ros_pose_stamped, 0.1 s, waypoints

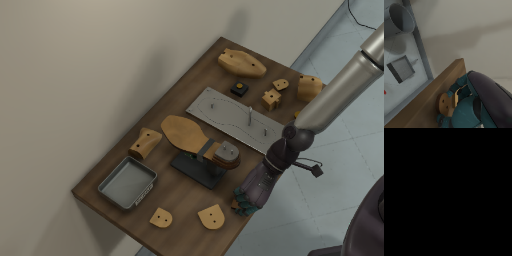R 415 133 14, 53 16 -84, -30 95 -1, 22, tips 15 23 124, 15 74 125, 6 45 63, -10 42 56, -22 42 51. Camera 115 661 1158, 38 -45 -80, -81 -59 -5
pose: {position: {x: 0.4149, y: 0.1332, z: 0.0141}, orientation: {x: -0.145, y: 0.947, z: 0.041, w: 0.284}}
gripper: {position: 0.0216}
thumb: {thumb_x: 0.0151, thumb_y: 0.0227, thumb_z: 0.1242}
index: {index_x: 0.0151, index_y: 0.0739, index_z: 0.1251}
middle: {middle_x: 0.0063, middle_y: 0.0447, middle_z: 0.0628}
ring: {ring_x: -0.0104, ring_y: 0.0424, ring_z: 0.0560}
little: {little_x: -0.0219, little_y: 0.0419, little_z: 0.0508}

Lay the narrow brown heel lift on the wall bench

pose: {position: {x: 0.4149, y: 0.1331, z: 0.0141}, orientation: {x: -0.145, y: 0.947, z: 0.041, w: 0.284}}
gripper: {position: 0.0242}
thumb: {thumb_x: 0.0152, thumb_y: 0.0196, thumb_z: 0.1242}
index: {index_x: 0.0151, index_y: 0.0769, index_z: 0.1251}
middle: {middle_x: 0.0063, middle_y: 0.0448, middle_z: 0.0627}
ring: {ring_x: -0.0107, ring_y: 0.0426, ring_z: 0.0558}
little: {little_x: -0.0215, little_y: 0.0419, little_z: 0.0507}
